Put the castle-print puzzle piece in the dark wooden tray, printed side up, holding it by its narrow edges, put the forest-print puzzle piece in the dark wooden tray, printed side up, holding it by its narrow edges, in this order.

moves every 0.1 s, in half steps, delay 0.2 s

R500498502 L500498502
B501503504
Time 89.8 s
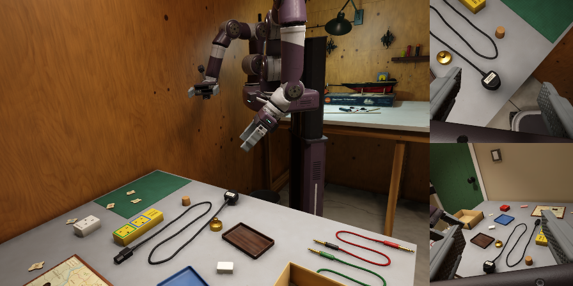C518 R482534523486507401401501514094e520469597 L517570461432573505506500600094e558459464

B505511515
B510522530
B513533544
B516541556
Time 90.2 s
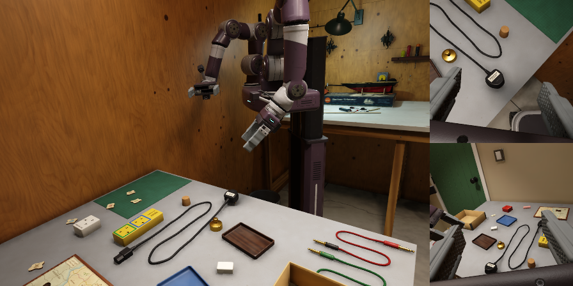C518 R483533516491507401400501509094e517469589 L521569455432573501501500600094e561459459

B519547564
B520551568
B520552570
B519550568
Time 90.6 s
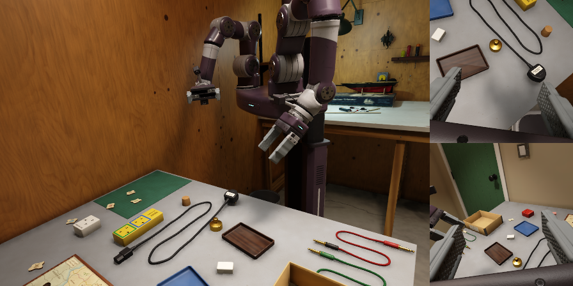C518 R488534477510507401400501490094e509469558 L537570425433573489483499598094e576459438

B517546562
B515540553
B513531542
B509520528
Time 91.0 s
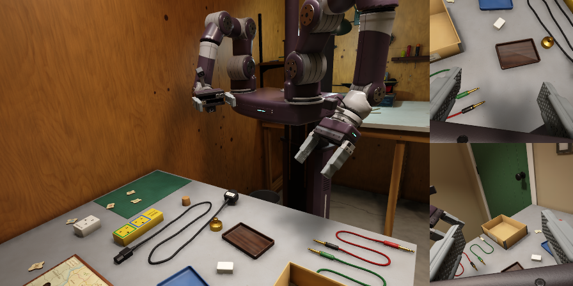C518 R502534442529508404404501471094e506469525 L560571400436573476464499593094e595459420

B504509513
hold
hold
hold
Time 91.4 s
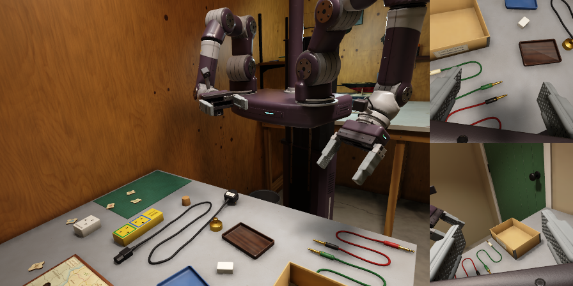C518 R507534433534507406406501466094e506469516 L567570394438573473459499591094e601459416

hold
hold
hold
hold
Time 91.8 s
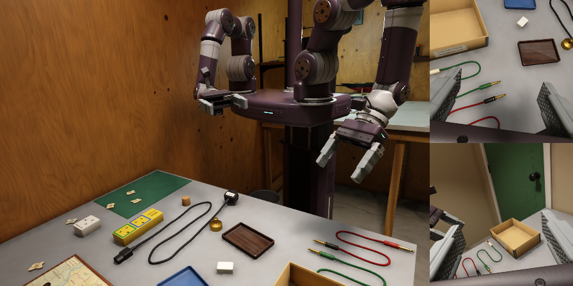C518 R507534433534508406406501466094e507469516 L567570394437573473459499591094e601459416

hold
hold
R496506500508500497500e493492493 Le500500502
R492514499517498492497e488484487 Le500500504
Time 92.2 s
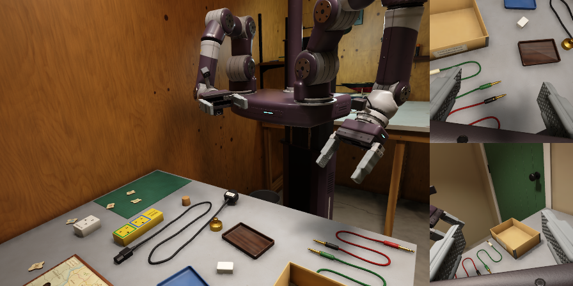C518 R507534434534507406406501466094e507469516 L567570395438573473459499591094e601459416

R486522500525498489500e489486493
R482528502531500488500e491484495 Le500500502
R479530507533502490500
R477530507533504490497
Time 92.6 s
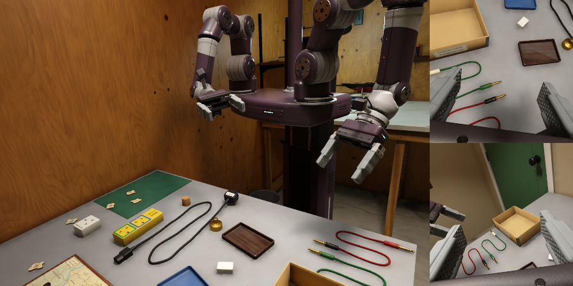C518 R504538433536521409407515467091e504466514 L567570394437573473459499591094e601460417

R475530507535506490500
R471532510535508492500
R466534514533510494500
R464534517532510494497
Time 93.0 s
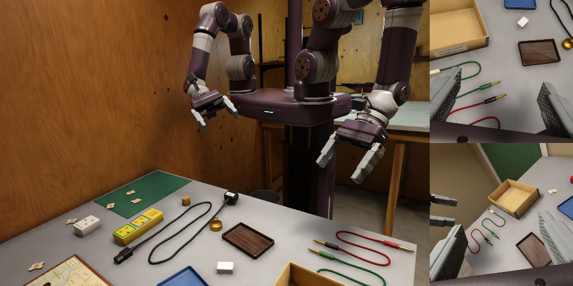C518 R499546435535541416407530477088e501463513 L567570394437573473459499591094e601460417

R460536519532514494500
R456536520532516496500
R454536522532516498500
R450538522530518500496
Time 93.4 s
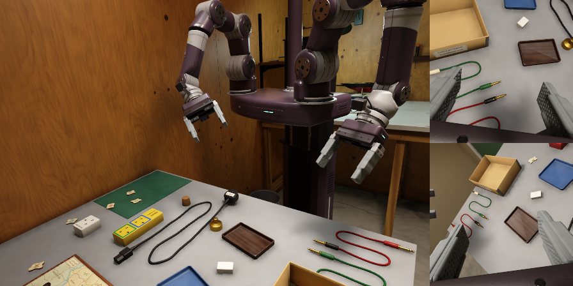C518 R490554438530559425408538494085e498462511 L567570394438573473459499591094e601459417

R445538525529520503500
R443538527529522503500
R439540528527524505500
R435540528525526507496
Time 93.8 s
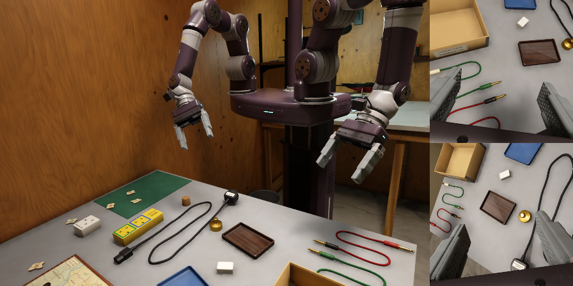C518 R478563443520575437409537516081e494462509 L567570394438573473459499591094e601460417

R433540528523526509500
R431540531521528509500
R427540531518530512500
R425540529516530514496
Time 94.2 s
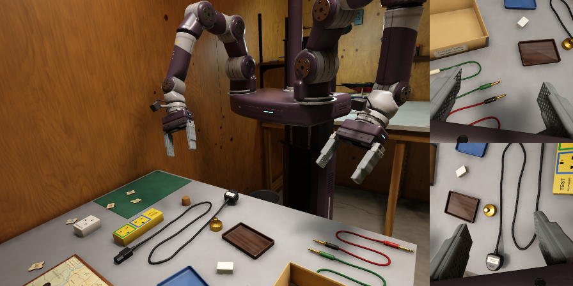C518 R463572449504586449413528540077e488464506 L567570394438573473459499591094e601460417

R425540529514530514500
R423538530512530517500
R421536528508530517500
R421536528506530519496
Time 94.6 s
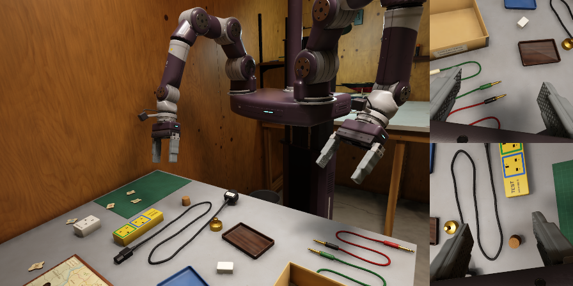C518 R446582456484590460422514561073e483470504 L566570394438573473459499591094e601460417

R421534528505530522500
R421532526501530522500
R422530524499528522500
R424530524495528523497
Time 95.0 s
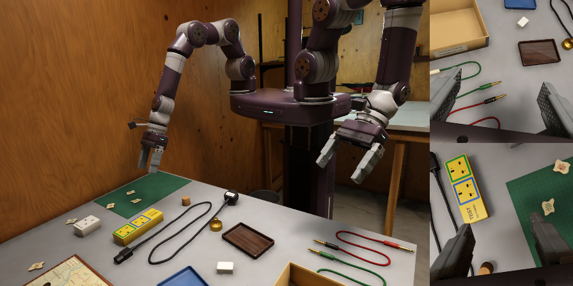C518 R428590461464588469437501578069e481482506 L566570394438573473459499591094e601459417

R426526521493528525500
R430522519491526525500
R432520519487524526500
R435518516485522526496e515590520 Le502500500
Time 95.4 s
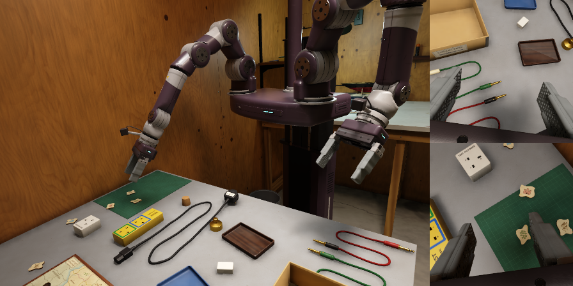C518 R412597465444579475455496589066e482501510 L566570394438573473459499591094e601459417

R449514512487516522500e510576515 Le500500498
R463510509488512518500e507560511 Le500500498
R475504507490508515500e505538505 Le500500496
R484502504493504509500e500522502 Le501500496
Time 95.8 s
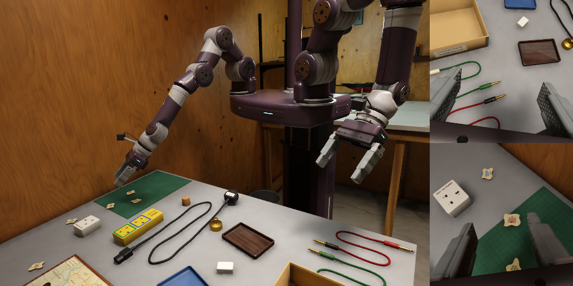C518 R399601468429567477468498595062e484517513 L566570394438573473459499591094e601459417

R494500503497502504500
hold
hold
hold
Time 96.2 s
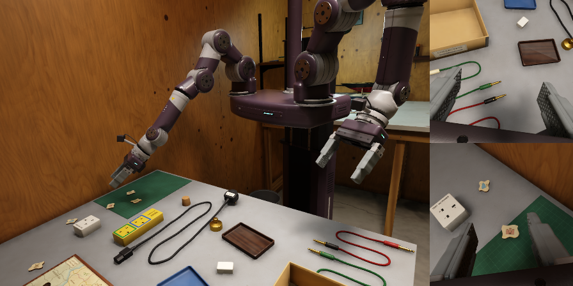C518 R397601469426563477470500595062e484520513 L566570394438573473459499591094e601459416

R500498502
hold
R500496504
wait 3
R486510500500500500497
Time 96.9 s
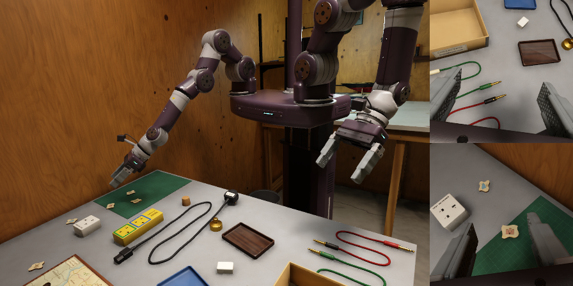C518 R397601469426563477470500595062e484520513 L566570394438573473459499591094e601459416

R469524498e470520488 Le500500498
R461536495500500500496e462530485 Le500500496
R461544495500500500490
R469550498
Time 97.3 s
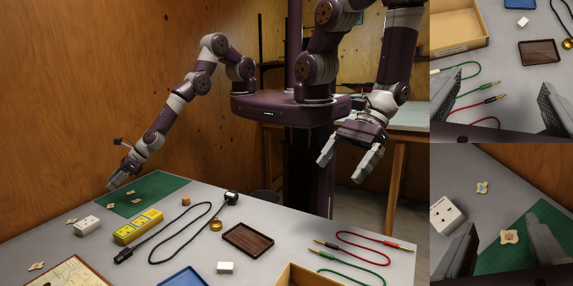C518 R392606468426563477470500595055e478524511 L567570394438573473459500591094e601459416

R478552499498498500496
R488548499e476536489 Le500500498
R496540500
R500528500
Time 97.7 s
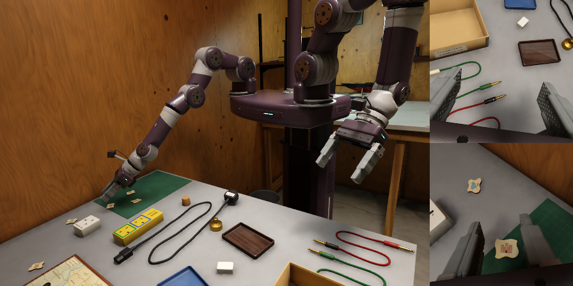C518 R386618467426563477470500595045e473534509 L566570394438573473459500591094e601459416

R502516502e496512497 Le500500498
R500506502
hold
hold
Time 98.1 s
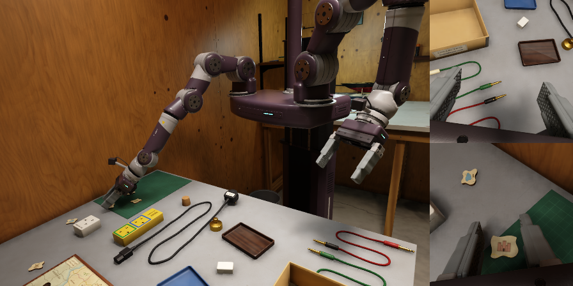C518 R386622467426563476469500595045e471537508 L566570394438573473459499591094e601459415

hold
R502504502
R504510501500500500497
R502508502
R502504500500500500497
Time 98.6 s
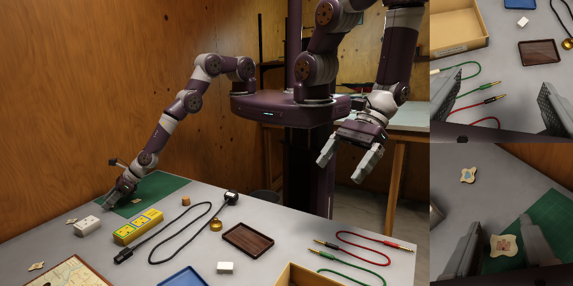C518 R386623467426563476470500595043e471538508 L567570394438573473459499591094e601459415

hold
R502504500500500498497
hold
R502504500498500498497
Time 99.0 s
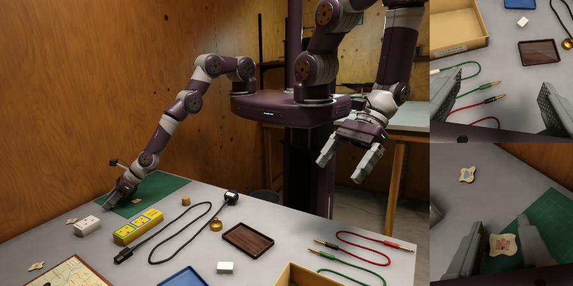C518 R386623467425563477470499595038e471538508 L566570394438573473459499591094e601459415

hold
R502504498500498498497
hold
R500504500498500498497
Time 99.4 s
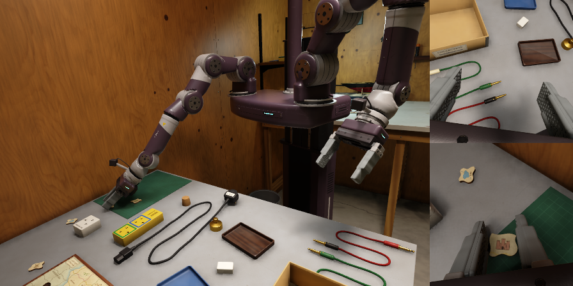C518 R386623467426563477470499595033e471538508 L567570394438573473459499591094e601459415

hold
R500504502500500500497
R502504502500498500497
R502504502498498498497
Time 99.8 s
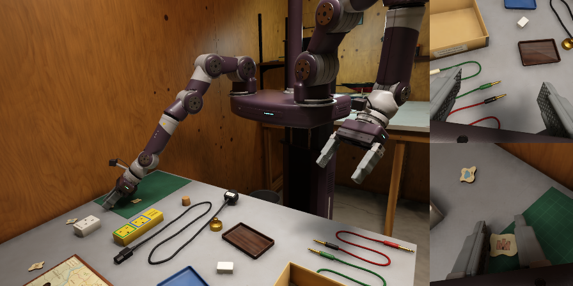C518 R386623467425562477470499595033e471538507 L567570394438573473459499591094e601459415

R500504502498500498497
R500504502500500498497
R500504502500500498497
R500504502500500498497
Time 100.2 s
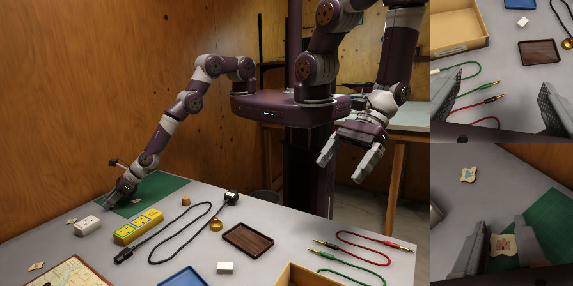C518 R386623467426562476469499595033e471539508 L567570394437573473459499591094e601459415

R500504502500500498497
hold
hold
R502494502498500500497
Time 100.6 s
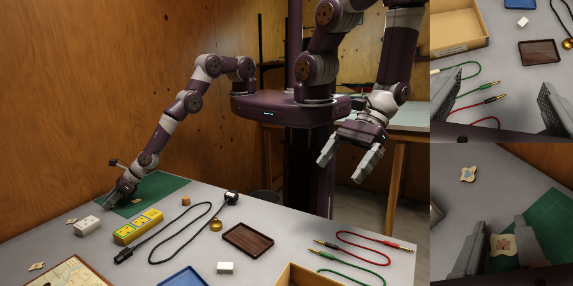C518 R386623467426563477470499595033e471538508 L567570394437573473459499591094e601459415

R504482501498500500497
R515464494500498500497
R536456485500494500497
R564454476500490500500e532442494 Le500500498
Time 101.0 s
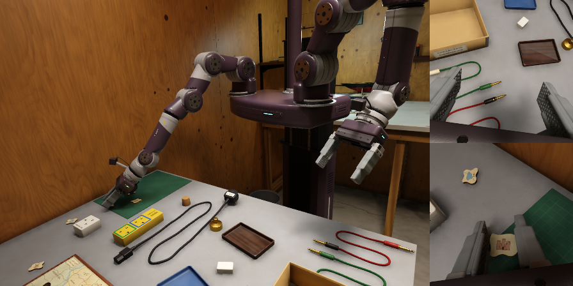C518 R388619466426563476469500595033e472534508 L566570394438573473459499591094e601459415

R582458466500486500497 Le499500504
R590466461500484500500
R596476458500484498497
R595480456500482498497
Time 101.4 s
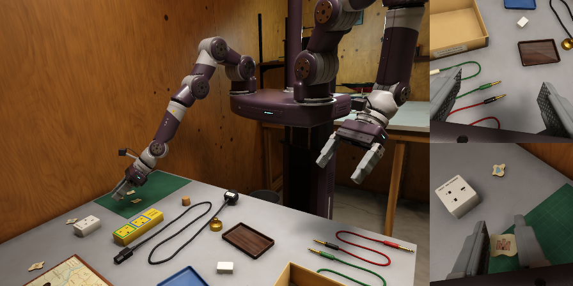C518 R404610459428562469460499592033e482522507 L567570394437573473459499591094e601460416

R597484456500480500500e545468488 Le500500502
R599488455500480500497e536464479 Le500500504
R599490455500480498500e533466476 Le500500504
R599492455500478498500e533470476 Le500500504
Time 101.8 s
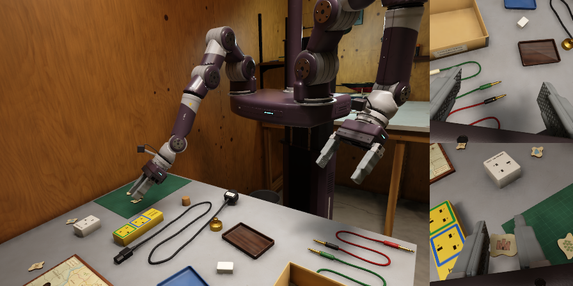C518 R426607448433563460448499585033e492514503 L566570394437573473459499591094e601460416

R599494455500476498500
R599496455498476500500
R601496455498476500500
R601498455500476498500
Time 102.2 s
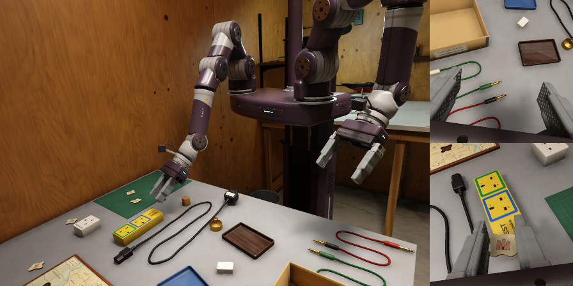C518 R447605438441563449434499575033e500509499 L566570394438573473459499591094e601460417

R601500455500476498500
R601502455500474500500
R601504455500474500500
R601506455498476498500
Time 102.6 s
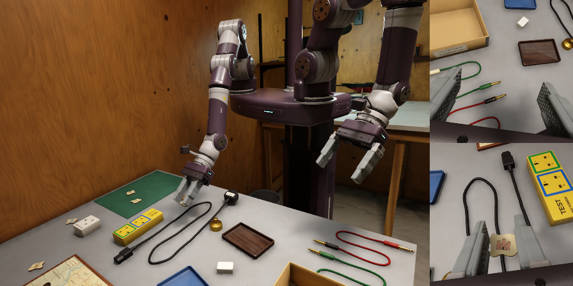C518 R470605428451563440422499563033e509508496 L567570394438573473459499591094e601459417

R601508455498476498500
R601512457500474498500
R598514458500474498500e536506463 Le500500502
R582514464500480500500
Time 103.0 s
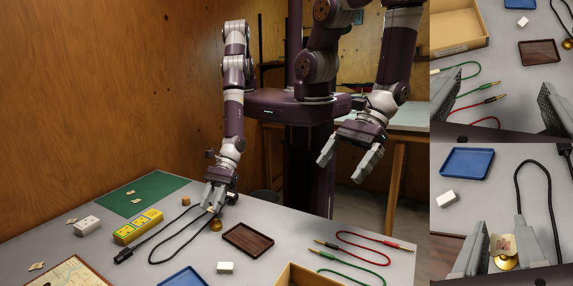C518 R492608418463563432412500548033e518511492 L567570394438573473459499591094e601459417

R567514472500484500500
R546512482500488498500
R529508490500492498500
R514504496
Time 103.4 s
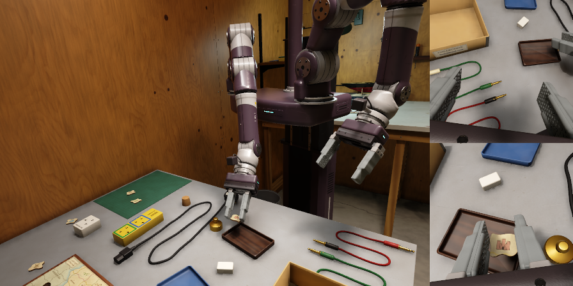C518 R506611411471563428407499537033e524513487 L567570394438573473459499591094e600459417

R504500500
hold
hold
R493516493
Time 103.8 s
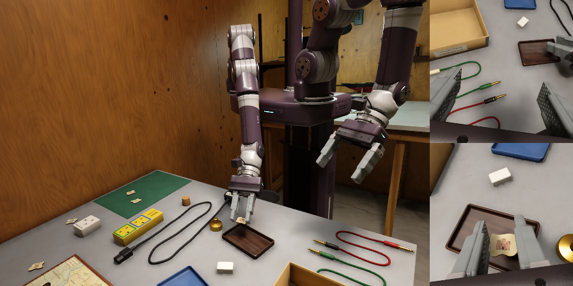C518 R508612410473563427406500535033e525514486 L567570394438573473459499591094e600459417

R490534483
R492540485
R493538493498498500500
R496530499
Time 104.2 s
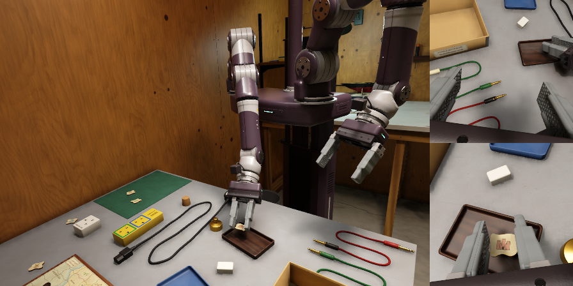C518 R507618407472563428406500535033e524521484 L567570394438573473459499591094e600459417

R498518502500500500497
R500508504500500500500
R500504504500500500497
R500504504500500498497
